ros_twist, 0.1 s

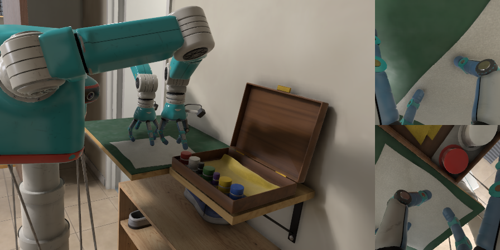R 392 18 79, -1 -1 -100, -99 -17 1, 28, tips 0 -21 123, 96 0 108, 0 21 123, -96 0 108. L 334 235 12, -1 1 -100, 99 17 -1, 68, tips 0 40 123, 96 0 109, 0 -41 123, -96 0 108. Base. Camera 145 -928 427, 28 92 -29, 96 -27 8

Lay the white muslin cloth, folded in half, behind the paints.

right_twist: {linear: {x: 0.000, y: 0.000, z: 0.000}, angular: {x: 0.00, y: 0.00, z: 0.00}}
right_gripper: {position: 0.029}
right_thumb: {thumb_x: 0.000, thumb_y: 0.000, thumb_z: 0.000}
right_index: {index_x: 0.000, index_y: 0.000, index_z: 0.000}
right_middle: {middle_x: 0.000, middle_y: 0.000, middle_z: 0.000}
right_ring: {ring_x: 0.000, ring_y: 0.000, ring_z: 0.000}
left_twist: {linear: {x: -0.001, y: 0.000, z: -0.013}, angular: {x: 0.00, y: 0.00, z: 0.00}}
left_gripper: {position: 0.052}
left_thumb: {thumb_x: 0.000, thumb_y: -0.079, thumb_z: 0.010}
left_index: {index_x: 0.000, index_y: 0.000, index_z: 0.000}
left_middle: {middle_x: 0.000, middle_y: 0.077, middle_z: 0.008}
left_ring: {ring_x: 0.000, ring_y: 0.000, ring_z: 0.000}
cmd_vel: {linear: {x: 0.000, y: 0.000}, angular: {z: 0.00}}
